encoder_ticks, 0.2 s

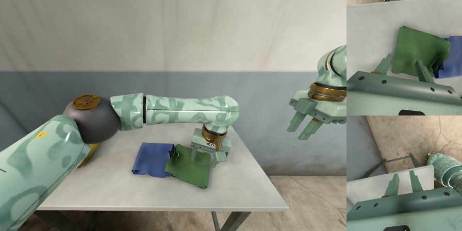R joints 129 66 -94 95 151 -135 -10, 513 -401 1003, 1 -1 -100, -100 0 -1, 29. L joints 117 -11 -99 70 136 -106 94, 497 -110 884, 3 8 -100, 32 94 8, 63. Torso joints 189. Base. Head 0 32. Camera 226 0 1243, 85 0 -52, 0 -100 0
3519,2795,974,3129,3765,516,1940,29,3379,1917,917,2845,3590,847,3122,63,189,0,0,2048,2048,2407

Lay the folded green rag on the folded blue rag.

3519,2794,974,3128,3764,516,1939,29,3367,1913,912,2841,3577,856,3119,63,189,0,0,2048,2046,2407
